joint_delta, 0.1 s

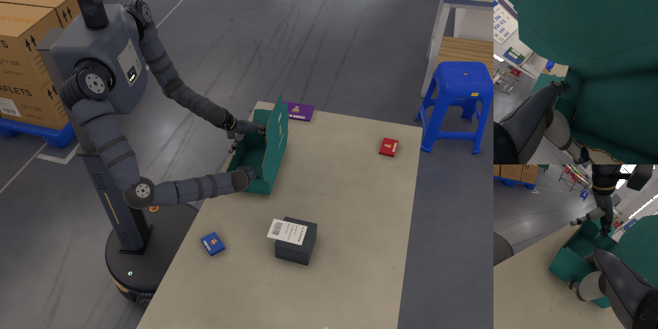R joints 35 35 -58 76 95 -55 -75, 481 -120 29, 0 14 -99, 2 99 14, 3, tips 20 41 122, 23 59 125, 5 58 124, -12 57 121, -26 57 109. L joints 12 6 -43 97 -26 -89 71, 480 75 55, 5 3 -100, -86 -50 -6, 96, tips 15 33 111, 22 -125 111, 3 -128 111, -13 -127 108, -30 -122 87. Torso joints 821. Base. Camera 734 -1204 1264, -15 69 -71, 99 14 -7

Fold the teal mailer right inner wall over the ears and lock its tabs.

R526469497431531437507498t499522489i497484493m500493497r500497498l499499500 L500499502498501500501500t500500499i498496497m502506502r500501501l500500500 B500500500
